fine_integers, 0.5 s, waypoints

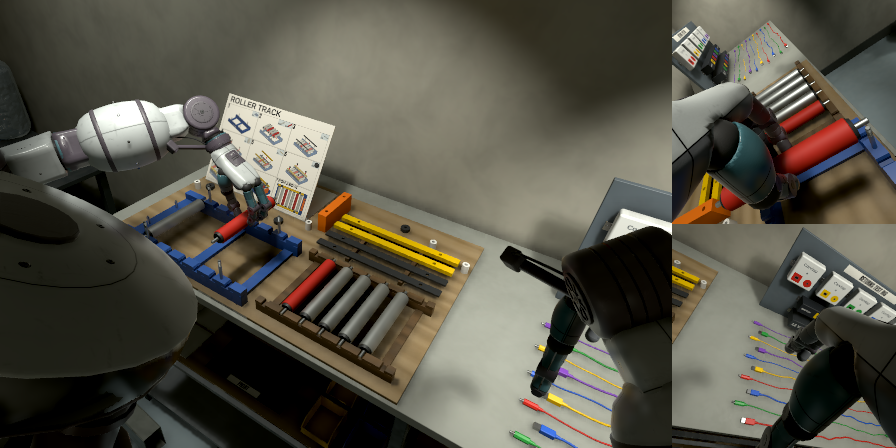R 635 -256 320, 0 0 -100, 100 0 0, 119, tips 21 -14 152, 30 130 154, 6 130 155. L 603 472 171, 2 -9 -100, -24 97 -9, 28, tips 21 -36 153, 30 -83 154, 6 -84 154. Base. Camera 128 -288 795, 59 55 -59, 72 -70 6
63542,-25620,31968,22216,22211,7,11900,2130,-1356,15192,2993,12957,15361,575,13025,15452,60336,47191,17149,-3760,31021,-1394,2750,2135,-3580,15279,3012,-8344,15403,587,-8397,15419,0,0,0

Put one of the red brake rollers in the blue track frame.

63518,-25635,31980,22214,22208,2,11900,2125,-1353,15192,2996,12954,15362,572,13023,15453,55171,65540,12678,-3827,31094,5725,1259,2340,-5871,14581,2978,-6956,15031,607,-7571,15149,-6,9,3
